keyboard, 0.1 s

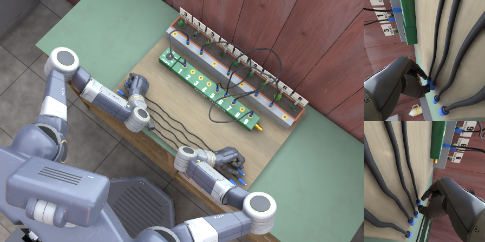R 213 1328 199, 63 59 -51, 63 0 78, 5, tips 15 33 124, 16 61 126, 7 44 74, -10 40 66, -21 39 60. L -196 1332 535, -63 59 51, -63 0 -77, 5, tips 15 -32 124, 16 -60 125, 6 -43 74, -10 -40 66, -22 -39 59. Base. Camera 1363, 1 96 28, 100 -1 0

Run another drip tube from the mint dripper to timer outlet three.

R> f2 x1 L> d2 f1 w1 e2
